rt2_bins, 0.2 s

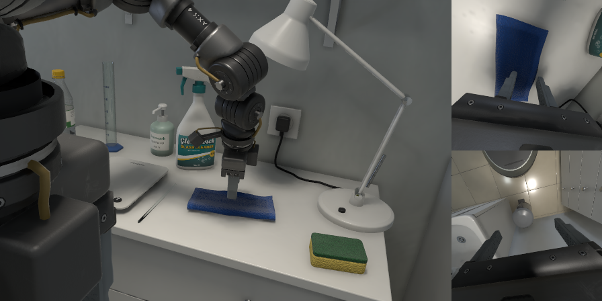R 487 59 1050, 0 0 -100, 0 100 0, 110. L 424 688 847, -6 27 -96, -18 94 28, 41. Camera 608 -25 1237, -26 89 -39, 95 31 8

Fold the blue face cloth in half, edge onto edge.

0 128 128 128 128 128 128 0 131 108 141 128 127 128 100
